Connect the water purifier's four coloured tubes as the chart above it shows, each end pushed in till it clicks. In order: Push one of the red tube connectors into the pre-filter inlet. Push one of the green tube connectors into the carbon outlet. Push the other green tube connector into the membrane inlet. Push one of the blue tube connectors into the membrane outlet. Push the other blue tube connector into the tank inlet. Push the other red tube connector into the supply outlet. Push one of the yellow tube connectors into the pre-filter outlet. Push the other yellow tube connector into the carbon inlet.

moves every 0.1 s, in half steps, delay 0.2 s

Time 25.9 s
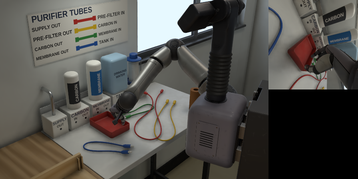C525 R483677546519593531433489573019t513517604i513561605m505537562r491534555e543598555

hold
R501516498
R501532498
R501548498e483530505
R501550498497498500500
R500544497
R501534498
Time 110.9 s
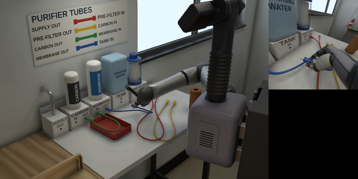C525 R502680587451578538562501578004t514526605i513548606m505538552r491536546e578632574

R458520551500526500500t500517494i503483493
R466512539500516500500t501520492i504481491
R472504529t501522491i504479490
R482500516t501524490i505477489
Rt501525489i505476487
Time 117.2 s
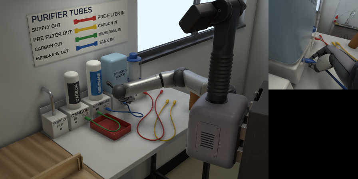C525 R486685607465579551582499558002t507529603i513549606m505538552r491536546e554635569

R498502499
R505502497e512506504
R508502493
R508502493
hold
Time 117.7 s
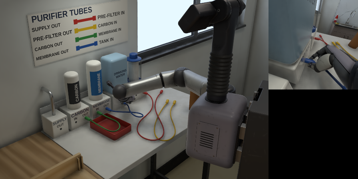C525 R487685607464578551581500558002t508529603i513548606m505538552r491536546e555635569

Rt506524490i505474487
Ri505474486
Rt506528487i506471484
Rt506531484i506469481
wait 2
R503498497t503517494i503483493
R500496497502500501500t500499500i499500500
Rt500498500i500502500
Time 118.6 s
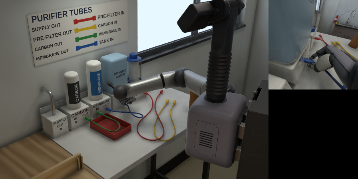C525 R487685607464578551581500558002t509528604i514548606m505538552r491536546e556636570

R501494496t500498500i500503500
R508484491t501497500i500503500
R517468483498498499500t502493500i500508499m500500502r500499502
R529452480492488494500t503491500i499511499m500499505r500498505
R542440483487476487500t503494501i499509500m500499504r500498507
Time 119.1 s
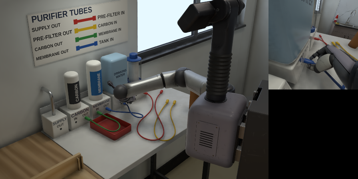C525 R487684607463578551581500558007t508525604i513551606m505538552r491536546e557635570

R554442500479460478500m500499506
R559450517474448471500m500499505r500500504
R559462532472438467500
R555472540475434464500m500500502r500500502
R554478544479430462500t501500500m500500502
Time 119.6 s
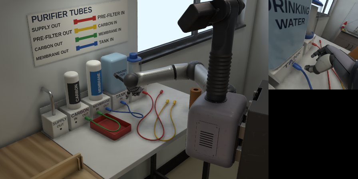C525 R495674605463586536569499573020t512517605i512562606m505537559r491534554e570629573

R552484547483430461500e570500500
R551488549487428459500e557502497
R548490552493428458500
R547492551497426459500
R545494552500426459500
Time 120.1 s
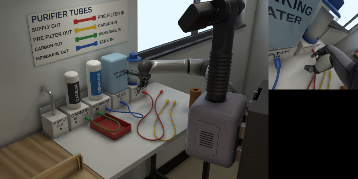C525 R508671614481598505522499598019t513517605i512562606m505536562r492534555e586627574

R547498551506426458500
R545498549510428459500
R543500548514428460500
R543502548516428461500
R543504545522428464500
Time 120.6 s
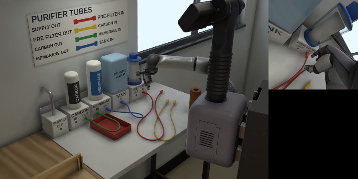C525 R519670625509600504470499595019t513517605i512562606m505536562r492534555e593626573

R546508545526428465500
R544510544529430467500
R546514542532432470500
R544518541534436474500
R541522538533442478500
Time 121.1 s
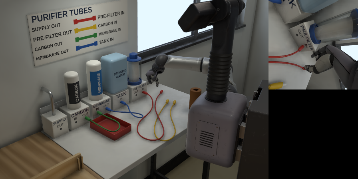C525 R528671635526592529427499568019t513517605i512562606m505536562r492534555e599627571

R536528535531450484500
R532536534526460487500
R523542529519474492500
R515542523511486496500
R507530513
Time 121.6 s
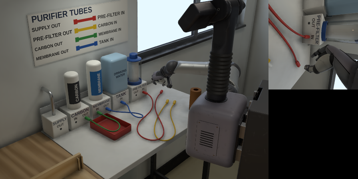C525 R536677644522579557407500536019t513517605i512562606m505536562r492534555e607629569

R502514504
hold
hold
hold
hold
hold
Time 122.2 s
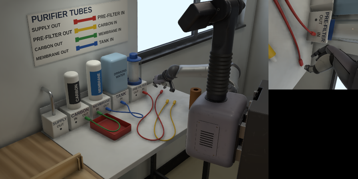C525 R538682647520577560405500533019t513517605i512562606m505536562r492534555e607630569

R502510507
R504522514
R506536521
R507540523500498500500
R507538523
R508536519
R504528514
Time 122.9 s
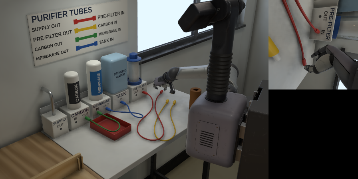C525 R539686650520577560405500532019t513517605i512562606m505536562r492534555e605630569

R504520508
R500512503
R500504500
hold
R500500500500500497500t501501500i500499500
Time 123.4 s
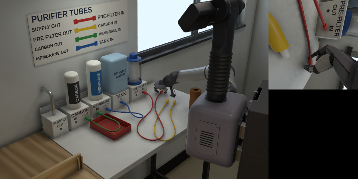C525 R540692653520578560405500532019t512517605i512562606m505536562r492534555e602631571

hold
hold
R501500498500500500500t501501499
Rt501506500i501493500
hold
Rt500504500
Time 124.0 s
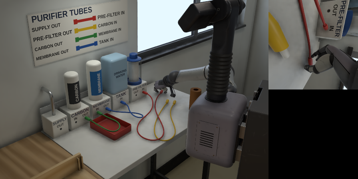C525 R540692653521577560405501532019t512518605i512562606m505536562r492534555e601631571

Rt500505500i500492500
Rt500505500i500493500
Ri501492499
Rt500505500i501491499
Rt500505500i501491499
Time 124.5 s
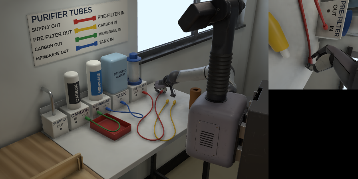C525 R540692653520577560405500532008t512524605i512554606m505536562r492534555e602631571

Rt500504499i501494498
Rt502514495i503485494m500500498r500500498
Rt503523490i505477488m500500497
Rt503526488i505475487r500500497
Ri505474487m500500497
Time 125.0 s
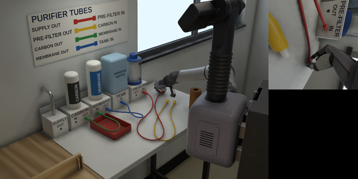C525 R540692653520577560405500532003t513527605i513550606m505536562r492534555e602631571

Rm500500497r500500498
Rr500500498
Rt503524489m500500497r500500498
hold
Rm500500497r500500498
R500498497
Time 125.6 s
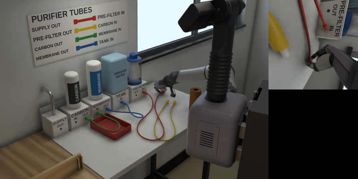C525 R540692653520577560405500532002t513529604i513549606m505537557r492534551e602631571

R498484496
R496466492500498500500m500501498r500501498
R489442478500496500500t502521492i504477490
R482426462500494500500t501514495i502484494
R471412440500492500500t501511497i502487496r500501499
R462404426500488500500
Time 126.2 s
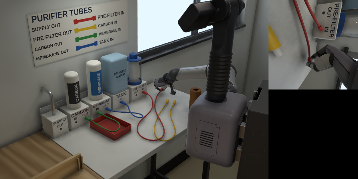C525 R539688652520577560405500531002t513528604i513549606m505537553r492535548e603630570

R457400411500486500500t501513496i502486495r500501499
R453400403500482500500t502517494i503484493
R448406393500482500500t502519493i503481492
R444414388498480499500t503522492i504479491
R442424381498478499500t503524490i502477489
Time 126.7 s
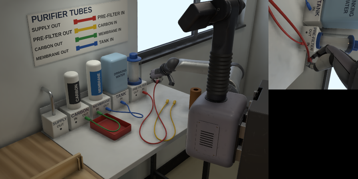C525 R531668636514577562402500522003t513527605i514549606m505538553r491536547e611629567

R440434377498476499500t505525489i500475487
R438448370498474499500
R437458369497474500500t507525489
R433470366497472500500i504475487
R433478366497472500500t506518493i503481492
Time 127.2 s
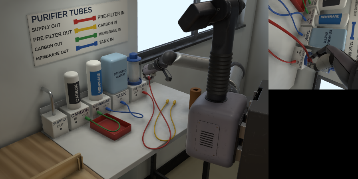C525 R519654614505578563400501507002t511528604i514549606m505538553r491536547e611628567

R432488365497472500500t505512496i501488495
R432492365498470499500i502488496e448486520
R432498365497470497500t502513496e437486521
R430502364497470497500i502488496
R429508365496470499500
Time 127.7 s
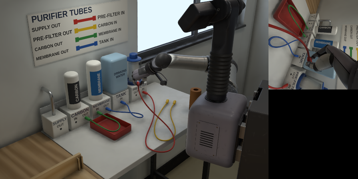C525 R504650584491578561401501485003t515527604i513549606m506538553r491536547e604625570

R428512367496470499500
R431516366497470497500
R433520366497472497500
R436526366498472499500t500513496e393492498
R439534366497472500500e391500491
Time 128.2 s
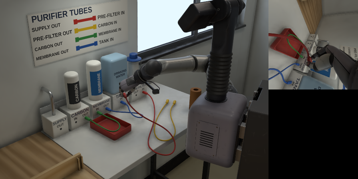C525 R490652559481580557406502467003t515527605i513549606m505538553r491536547e587621574

R439540368499472502500e390506486
R440548371499474502500e387512478
R433556379499474502500t501514496i502486495
R426564388499476502500t501513496i502487495
R411570410499476502500t502515495i503485494
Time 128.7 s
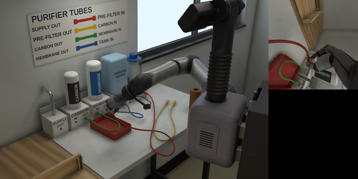C525 R475660530470581551415502448004t513527605i513549606m505538553r491536547e564621572

R398574438499476502500t502518494i503482493
R385572476499478502500t503520492i504480491e426542461
R379568513499482502500t503523491i504478490
R383558546499486502500t504525489i505476488
R390548566499490502500t504526489i505475488
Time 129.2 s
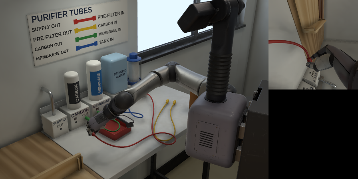C525 R455675516462581545425501434003t513528605i513549606m505538553r491536547e543626564

R404536574500492503500e467516474
R415528573
R430520567
R442514559
R458508546
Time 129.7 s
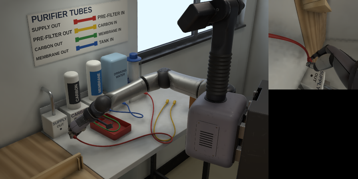C525 R434684528459581542429501430003t513528605i513548606m505538553r491536547e534631557

R468502533
R482500519
R491498508t503523490i504479490
Rt503521492i504481492
Rt502513496i502488496
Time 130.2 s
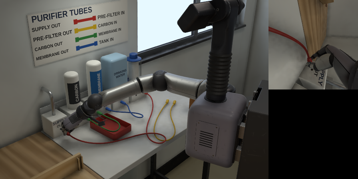C525 R426686537459581542429500429003t513528605i513548606m505538553r491536547e530632553

hold
hold
hold
R501498498
hold
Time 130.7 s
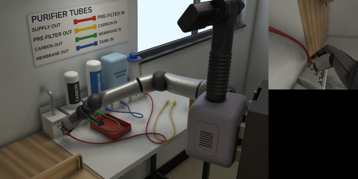C525 R426686537459581542429500430004t513527605i513549606m505538553r491536547e529632553

hold
hold
hold
hold
hold
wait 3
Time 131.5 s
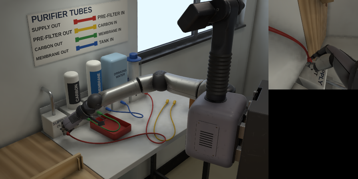C525 R426686537459581542429500430004t513527605i513549606m505538553r491536547e529632553

hold
hold
hold
hold
hold
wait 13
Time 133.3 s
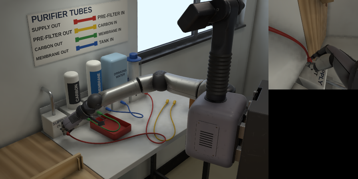C525 R426686537459581542429500430004t513527605i513549606m505538553r491536547e529632553

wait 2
Rt503513496
hold
R498498499
R495498503
R490498510
R488500511
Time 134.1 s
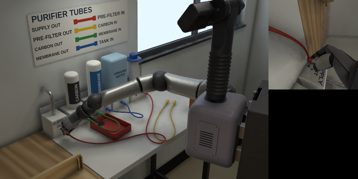C525 R426686537459581542429500430004t513527605i513549606m505538553r491536547e529632553

R488498511
R490498510
R491496508
R493498505
hold
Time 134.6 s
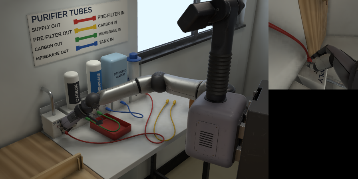C525 R424686539459581542429500429004t514527605i513549606m505538553r491536547e528633551

hold
hold
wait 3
R500496500t502516494i502485494
R497492500t502517494i502484494
R493492505
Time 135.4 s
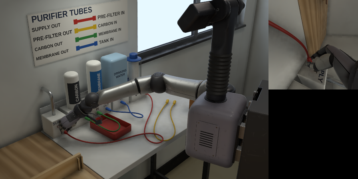C525 R423686540459581542429500430004t514527605i513549606m505538553r491536547e528633551

R491494511t503520493i504481492
R489496517t502523491i504478490
R485498521t502526488i505475487
R484498523t502528486i506472485
R484498523t502531484i506470482
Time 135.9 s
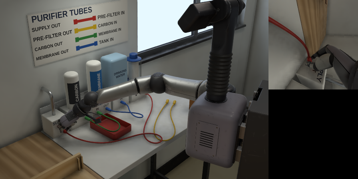C525 R422685541458581542429500429003t515528605i513549606m505538553r491536547e527633550

R485500524t501532483i506468481
R485500524
hold
hold
R496500512
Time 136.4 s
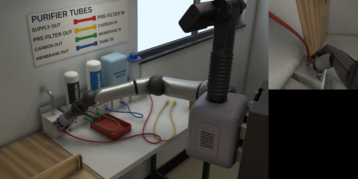C525 R420685543459581541430500429002t518528604i514548606m505538553r491536547e525635548

R501500506
R504502498
R507502495
R507502495
hold
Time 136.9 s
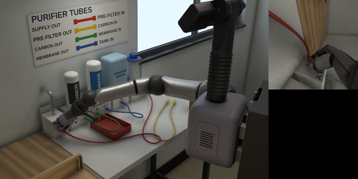C525 R420685542458581542429500429002t517528604i514548606m505538553r491536547e525634548

hold
Rt502525489i505474487
Rt502526488i505473486
Rt503529486i506470484
Rt504532484i507468481
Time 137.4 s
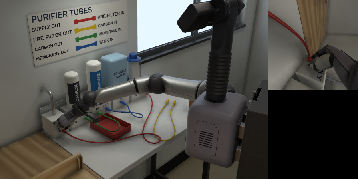C525 R420685542458581542429500429002t515528604i513549606m505538553r491536547e526634549

R503498497t504532483
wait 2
R501498498t501517494i503482493
Rt500500501i500499500
Rt500498500i500501500
R501496498t500498500i500503500
R506486492t500497499i500503499e505496507
R519468487t500493499i500508499m500500502r500499502e515484520
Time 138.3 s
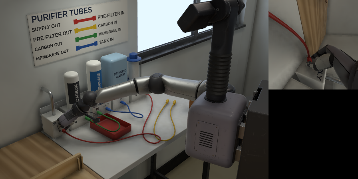C525 R420685542458581542429500429004t515527605i513550606m506538553r491536547e526634549

R540448492500506500500t499491499i500510499m500498503r500498505e533464539
R564436503500512500500t498493500m500499506r500498507e553450556
R593438532502520501500i499504500m500500505e580450573
R616448558502528501500i500501500m500500505r500500504
R632460581502534501500t499500500m500500504
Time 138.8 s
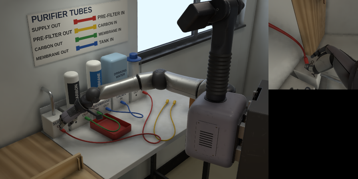C525 R425679541460581543427500431017t514518604i513561605m506536556r492534551e530629554

R639472592500536500500r500500502
R644482599500538500500e636494561
R643488600500538500500e636502548
R644492602503540500500e638510537
R644494602503540500500m500500501e638508524
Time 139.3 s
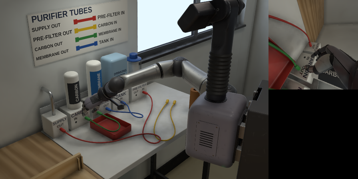C525 R452671557469580552414500449019t513517604i513562605m506536562r492534555e554622569

R646498600503540500500e639512512
R646500600501540498500e640520502
R647502598501540498500
R648504597501540498500
R648506594503540497500
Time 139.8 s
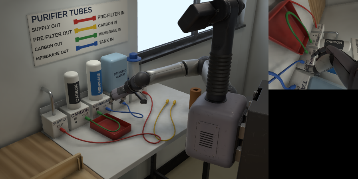C525 R479669576482579559404499472019t513517604i513562605m506536563r492534556e583625574

R647508591501540498500
R647512588501540498500
R646514587503538500500
R638518581503536500500
R626522574503532500500
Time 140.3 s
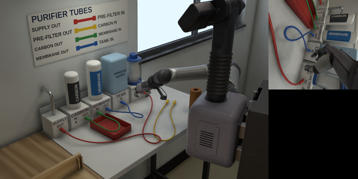C525 R513671597502579562400500503019t513517604i513562605m506536563r492534556e610629568

R603528563501528498500
R584534552501522498500
R555540540501514498500
R531540528501508498500
R513530516
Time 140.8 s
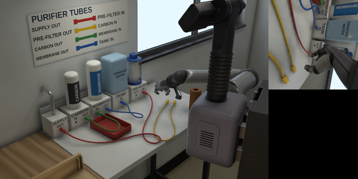C525 R539676612515578561403500525019t513517604i513562605m506536563r492534556e625633558

hold
hold
hold
hold
hold
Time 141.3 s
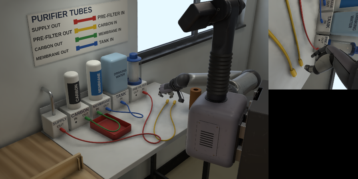C525 R543682616518578560404500528019t513517604i513562605m506536563r492534556e626634557

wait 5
R499510504501500498500
R503524513503500500500
R505536519504502498500
R508542522506502499500
R505540519
R505536517
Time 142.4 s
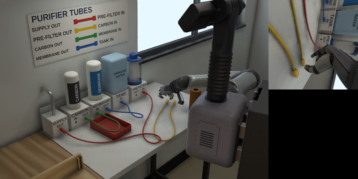C525 R544686618518577561404500528019t513517604i513562605m506536563r492534556e625634557

R503528513501500498500
R504522508501500498500
hold
R500506500
hold
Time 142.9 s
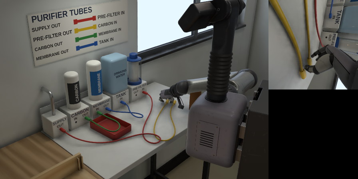C525 R545692622519576563404500529019t513517604i513562605m506536563r492534556e623634559

Rt500503500i500497500m500500499
Rt501507499i501493499m500500498r500500498
Rt501509499i501492499m500500497
Rt502514497i502486497m500500497r500500497
R500500500t502521493i503480493m500500497
Rt502520492i503480492m500500497r500500498
